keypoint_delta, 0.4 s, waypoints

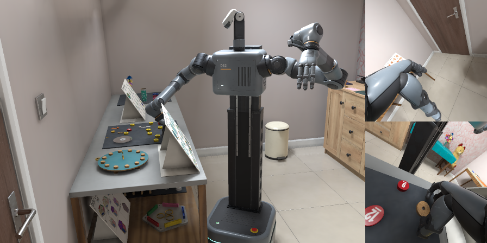R -110 719 1948, 0 100 0, 96 0 -27, 30, tips 17 14 109, 27 79 110, 6 44 75, -13 40 67. L 483 284 1338, 0 100 0, 40 0 92, 96, tips 17 13 122, 29 -106 123, 6 -107 125, -18 -107 121. Base. Camera 736, -2 30 95, 100 5 0

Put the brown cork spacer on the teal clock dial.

R500511500505500499496500501t500501499i500498499m500499500r500501500 B500500500
